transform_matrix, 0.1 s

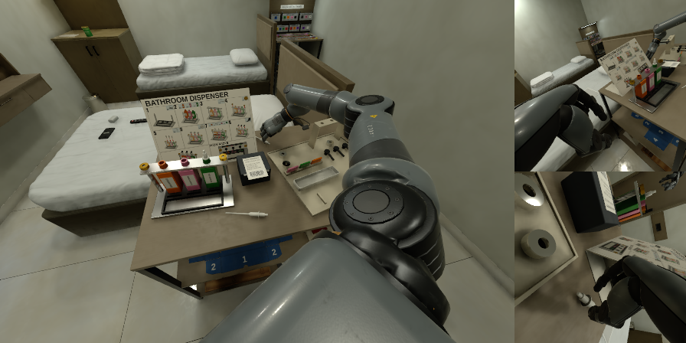R 630 -516 50, 51 -6 -86, 10 99 -1, 14, tips 17 25 124, 25 67 125, 6 44 75, -13 40 67. L 617 355 304, -16 -30 -94, -68 72 -12, 12, tips 17 -26 124, 25 -67 125, 6 -44 75, -13 -40 66. Base. Head -38 48. Camera 112 -48 564, 53 -41 -74, -62 -79 0
right matrix: -0.853 0.105 0.511 0.630 0.084 0.994 -0.063 -0.516 -0.515 -0.011 -0.857 0.050; gripper: 0.014; thumb: 0.017 0.025 0.124; index: 0.025 0.067 0.125; middle: 0.006 0.044 0.075; ring: -0.013 0.040 0.067
left matrix: -0.714 -0.681 -0.160 0.617 -0.621 0.723 -0.303 0.355 0.323 -0.117 -0.939 0.304; gripper: 0.012; thumb: 0.017 -0.026 0.124; index: 0.025 -0.067 0.125; middle: 0.006 -0.044 0.075; ring: -0.013 -0.040 0.066
base: 0.000 0.000 0.000
head: -0.662 0.837

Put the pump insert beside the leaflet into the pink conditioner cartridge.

right matrix: -0.853 0.105 0.511 0.631 0.084 0.994 -0.063 -0.515 -0.515 -0.011 -0.857 0.042; index: 0.026 0.068 0.125
left matrix: -0.714 -0.682 -0.161 0.617 -0.622 0.722 -0.303 0.355 0.323 -0.116 -0.939 0.304; index: 0.026 -0.066 0.125; middle: 0.006 -0.043 0.075
